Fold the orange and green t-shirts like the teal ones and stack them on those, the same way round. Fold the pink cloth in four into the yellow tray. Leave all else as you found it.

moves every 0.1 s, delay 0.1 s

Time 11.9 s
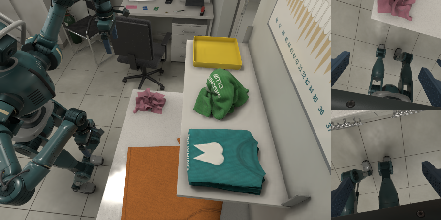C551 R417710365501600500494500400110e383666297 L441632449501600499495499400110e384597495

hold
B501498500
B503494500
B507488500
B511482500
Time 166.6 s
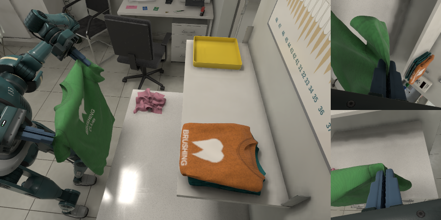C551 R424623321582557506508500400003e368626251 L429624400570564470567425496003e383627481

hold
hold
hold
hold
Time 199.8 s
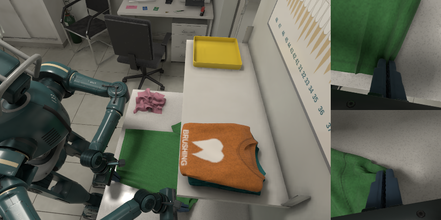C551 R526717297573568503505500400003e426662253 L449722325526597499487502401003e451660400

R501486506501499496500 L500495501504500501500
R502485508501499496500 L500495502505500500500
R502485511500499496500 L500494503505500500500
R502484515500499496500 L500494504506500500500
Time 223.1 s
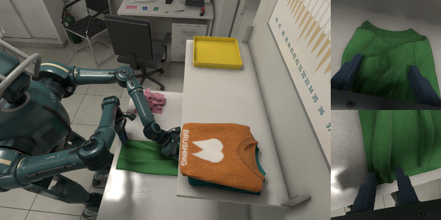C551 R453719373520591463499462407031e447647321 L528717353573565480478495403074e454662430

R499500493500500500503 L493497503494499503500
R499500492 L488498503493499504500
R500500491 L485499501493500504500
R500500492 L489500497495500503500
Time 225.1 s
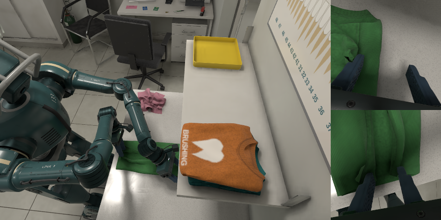C551 R452719358520591463499462407037e448645307 L522716327567568472481479404068e453665410

hold
hold
hold
R500497499502502500500 L500498500501499500500
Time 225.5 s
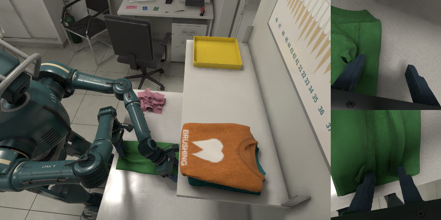C551 R452719358520591463499462407037e448645307 L522716327567568471480479404065e454665411

R499493499504505501500 L500495501501498501500
R499491498505506502500 L499494502501498501500
R499492498505506502500 L499493503502499501500
R499492497505507501500 L499493504502499502500
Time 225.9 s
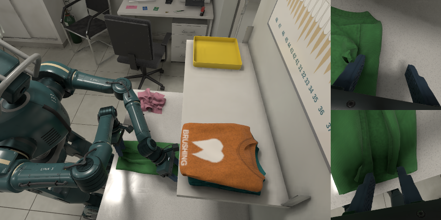C551 R452716358516593467494467406037e447645304 L521714328567569474482480404065e454664410

R499493496505507501500 L499492504502498502497
R499493496505507502500 L499493506502498502500
R499494495506508502500 L498493507502498502500
R498495494506509502500 L499493508502498503500
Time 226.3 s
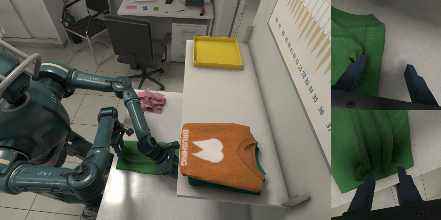C551 R452713356511596473485474405037e447644298 L521711330566572477485483403062e454661410

R498495493507511503500 L498493508502497503500
R498496490508513504500 L498494509502497502500
R497496487509514505500 L498495510503497503497
R497496485509515505500 L498496513503496504500
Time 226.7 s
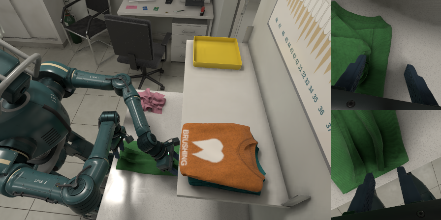C551 R451712353504598480472482406037e445645289 L520709333564574481489485402062e454659412

R497497483509515505500 L497497515502495505500
R497497482509515505500 L496498520502494506500
R497497483509516505500 L496498524503493506497
R497497484509516505500 L496497528503493506500
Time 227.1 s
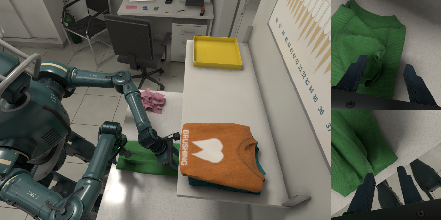C551 R450710345493600496450493413037e441648275 L519707341559580489498488401056e454657414

R498497486509516505500 L496497530503493506500
R499498490509516505500 L496498532503492507500
R499499494509516505500 L494499532503492507496
R500500498508516504500 L493499532503492507500
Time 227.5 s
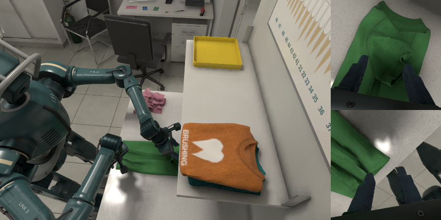C551 R449709341487599510434499425037e434651263 L517706352553585497508492401056e455654421

R501500499506515503500 L493499532503492507500
R501500500505515503500 L492499528503492507500
R501500501505515503500 L491499524502492507497
R501501501505515503500 L488500518500490508500
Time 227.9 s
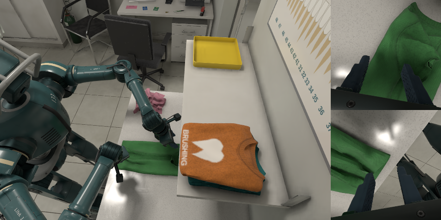C551 R449709340486596524417501444037e430654257 L513706366543590507521498402049e454653428

R502501501505515502500 L486501515497487509500
R502501501506515502500 L484502512494486510500
R502502500506516503500e490503491 L482502511493485510497
R502502501505515503500 L479502511493485510500
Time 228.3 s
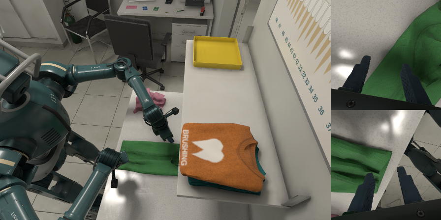C551 R450709340489593534407502464037e426656253 L507706372529595508539496408046e454653432

R502501501505515502500 L476501510493485510500
R502501501505513502500 L475501509493484510500
R502502501504511502500 L474501508493485510497
R501502501503508501500 L474501507493485510500
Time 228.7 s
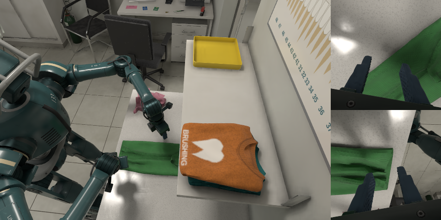C551 R451710341493590543401500483037e422657249 L497707376514599503559494420043e453655439

R501503502502506500500 L474501506493485510500
R501503502501504500500 L474501505493485510500
R501503502501504500500 L475501504493486510497
R501503503501504500500 L476501503493486510500
